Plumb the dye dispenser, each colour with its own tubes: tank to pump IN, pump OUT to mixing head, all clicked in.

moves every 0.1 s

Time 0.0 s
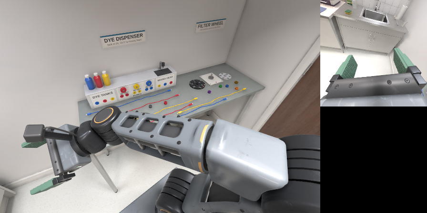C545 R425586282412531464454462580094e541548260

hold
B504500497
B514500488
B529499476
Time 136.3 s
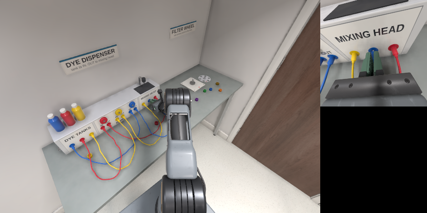C545 R482679438436532570574500567006e513596351

R498500500500499501500
R498500500
R499500500500499500500
R498500500
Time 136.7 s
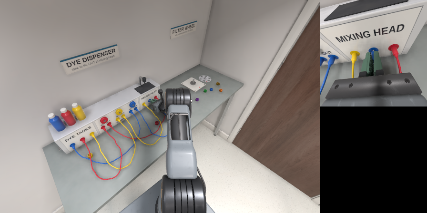C545 R483679438436531571574500567006e514596351

R499500500
R499500501500500500500
R497500502
R495499504501500501500
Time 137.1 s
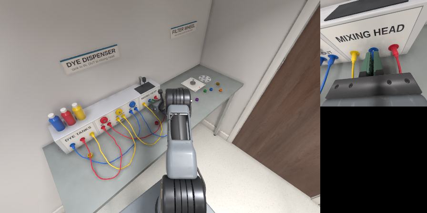C545 R482679439436531570574500567006e513596351

R493498507
R490498509502499501500
R489497511
R487497512503500501500
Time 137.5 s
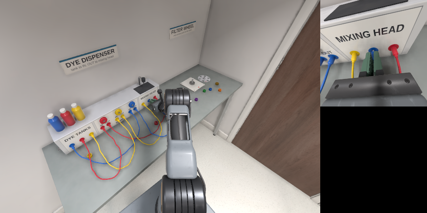C545 R481679439436531570574500568006e513596352

R487497513
R486497512
R486497512503499502500
hold
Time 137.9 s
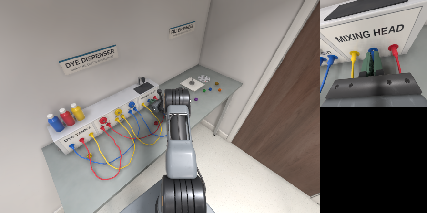C545 R481679439436531570574500567006e512596352

hold
R490498508502499501500
R495499504501499500500
R498499500500500500500
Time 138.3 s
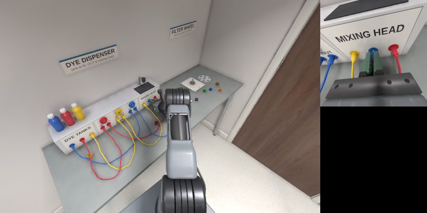C545 R482679438436531570574500567006e513596351

R500500497
R501500496
R504501496
R505501493
